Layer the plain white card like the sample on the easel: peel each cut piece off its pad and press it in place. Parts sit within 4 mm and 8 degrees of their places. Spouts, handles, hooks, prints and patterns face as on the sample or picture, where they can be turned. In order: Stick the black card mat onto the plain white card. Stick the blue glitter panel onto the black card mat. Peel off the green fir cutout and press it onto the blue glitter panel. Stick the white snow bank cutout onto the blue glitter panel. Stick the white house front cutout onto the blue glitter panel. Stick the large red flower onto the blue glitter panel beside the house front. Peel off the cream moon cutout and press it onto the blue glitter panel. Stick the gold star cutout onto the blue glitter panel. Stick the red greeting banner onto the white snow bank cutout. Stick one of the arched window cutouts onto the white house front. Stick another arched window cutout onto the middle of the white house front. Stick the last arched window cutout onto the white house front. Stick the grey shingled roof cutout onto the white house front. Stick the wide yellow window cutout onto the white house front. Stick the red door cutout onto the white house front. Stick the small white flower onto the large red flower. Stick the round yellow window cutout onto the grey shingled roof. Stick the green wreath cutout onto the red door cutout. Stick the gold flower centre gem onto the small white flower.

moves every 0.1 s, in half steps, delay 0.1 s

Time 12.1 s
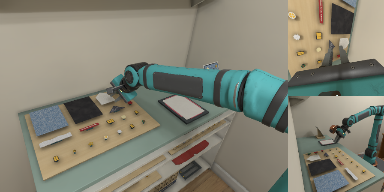C533 R475627427455576546436436543021

R393582495500532518500
R406578495500532519500
R429562496499526516500
R452544496499520511500
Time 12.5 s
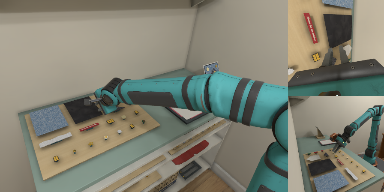C533 R460639426457573553449432552021

R473524499
hold
R496500499500502503500
hold
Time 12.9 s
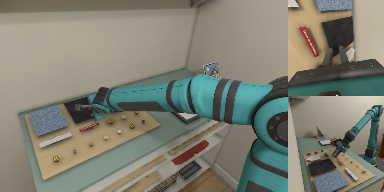C533 R453645426458571557457430557021

hold
R501498498
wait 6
R503498500
hold
hold
hold
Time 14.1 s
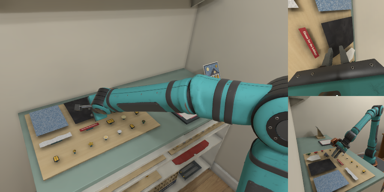C533 R453645426458571557458429557021

R497512500
R492528501
R486548502
R483558502
